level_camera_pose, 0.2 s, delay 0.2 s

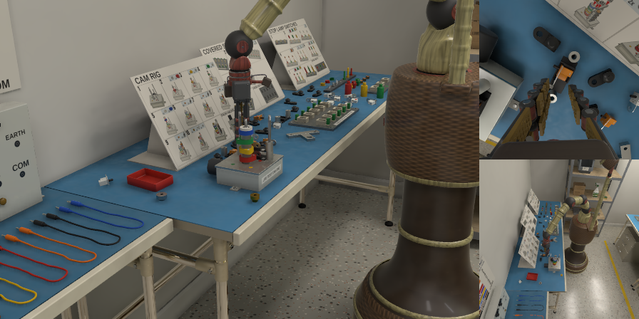R -7 545 1639, 0 100 0, -12 0 99, 31. Base. Camera 615, -1 35 93, 100 2 0
R498636660500600500488500599031 B500500500

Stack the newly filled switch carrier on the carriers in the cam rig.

R506641657500600500437500578031
